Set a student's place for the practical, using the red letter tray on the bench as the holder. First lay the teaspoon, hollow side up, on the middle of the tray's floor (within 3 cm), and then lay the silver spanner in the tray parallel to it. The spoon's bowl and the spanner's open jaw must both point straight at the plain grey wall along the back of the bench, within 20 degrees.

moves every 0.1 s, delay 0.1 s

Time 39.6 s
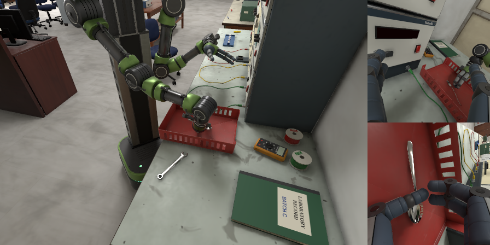C541 R522659441513553584528417548001t500490629i512508631m488508631e450608453 L550609501547518413418472450126t500575645i512426647m488426647e463643549

hold
hold
hold
hold
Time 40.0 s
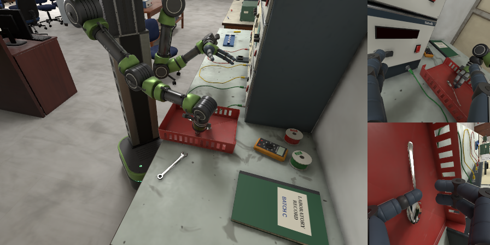C541 R522659441513553584528417548020t500481629i512518631m488518631e450608453 L550609501547518413418472450126t500575645i512426647m488426647e463643549

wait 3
R498498501497501499500
R498496501493501499500
R497495502488501498500
R495493502480501497500
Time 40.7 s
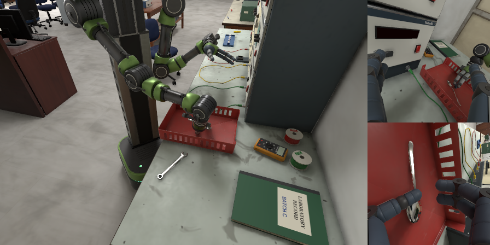C541 R522659441514556581528419551020t500481629i512518631m488518631e448612455 L550609501547518413418472450126t500575645i512426647m488426647e463643549

R491492503470501496500
R486491504460502495500
R481491505454502495500
R478493505453502494500
